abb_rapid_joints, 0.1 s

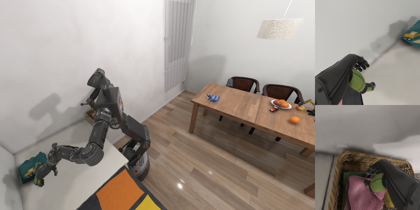R joints 87 74 -120 121 54 -79 139, 344 -382 826, -3 24 -97, 14 -96 -24, 4, tips 10 39 123, 22 57 125, 4 59 125, -13 54 122, -27 54 109. L joints 44 97 -59 126 39 -59 81, 407 459 962, 13 7 -99, -85 -50 -14, 51, tips 15 -14 124, 21 -80 125, 4 -80 125, -13 -80 122, -28 -82 110. Torso joints 437. Base. Camera -252 953 1774, -14 -80 -58, -98 19 -4
T_ROB_R: MoveAbsJ [87.0,74.3,-119.7,120.6,53.9,-79.2,138.7], vmax, fine, tool0;
T_ROB_R: g_MoveTo 3.9;
T_ROB_R: Set_thumb [10.3,39.2,122.7];
T_ROB_R: Set_index [21.6,56.9,125.1];
T_ROB_R: Set_middle [3.9,59.3,125.4];
T_ROB_R: Set_ring [-12.8,53.9,122.3];
T_ROB_R: Set_little [-27.4,54.2,109.4];
T_ROB_L: MoveAbsJ [43.7,96.9,-58.8,126.0,38.9,-59.2,80.8], vmax, fine, tool0;
T_ROB_L: g_MoveTo 51.4;
T_ROB_L: Set_thumb [14.9,-13.6,124.2];
T_ROB_L: Set_index [21.2,-79.9,125.1];
T_ROB_L: Set_middle [4.2,-80.1,125.5];
T_ROB_L: Set_ring [-13.0,-80.4,122.0];
T_ROB_L: Set_little [-27.8,-82.4,109.5];
Set_torso [436.6];
Set_base [0.0,0.0,0.0];

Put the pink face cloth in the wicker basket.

T_ROB_R: MoveAbsJ [86.9,74.3,-119.8,120.7,53.3,-78.7,137.4], vmax, fine, tool0;
T_ROB_R: g_MoveTo 0.0;
T_ROB_R: Set_thumb [16.9,56.9,115.9];
T_ROB_R: Set_index [20.5,46.6,121.1];
T_ROB_R: Set_middle [4.2,52.2,122.3];
T_ROB_R: Set_ring [-12.6,52.4,121.7];
T_ROB_R: Set_little [-27.3,54.2,109.4];
T_ROB_L: g_MoveTo 51.7;
T_ROB_L: Set_thumb [15.2,-13.8,124.1];
T_ROB_L: Set_index [21.2,-80.1,125.1];
T_ROB_L: Set_middle [4.3,-79.8,125.4];
T_ROB_L: Set_ring [-13.0,-80.6,122.0];
T_ROB_L: Set_little [-27.4,-81.7,109.5];
